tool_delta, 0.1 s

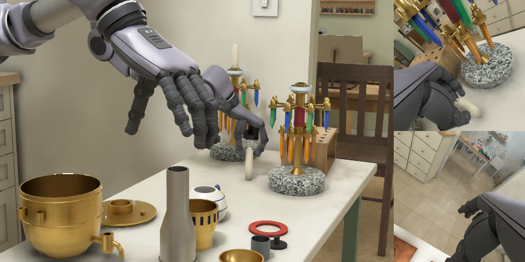R -33 173 772, 0 100 0, 88 0 -47, 96, tips 15 -12 123, 26 105 124, 5 106 125, -16 106 122, -40 102 103. L 149 423 1633, 0 100 -1, -97 0 -23, 27, tips 15 -26 125, 22 -68 125, 5 -68 125, -11 -40 66, -27 -38 60. Base. Camera 506, 0 22 98, 100 -1 0

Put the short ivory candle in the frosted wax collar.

R500500500t500500500 L499500502500500500492t500495500i500505500m500505500r500500500l500500500
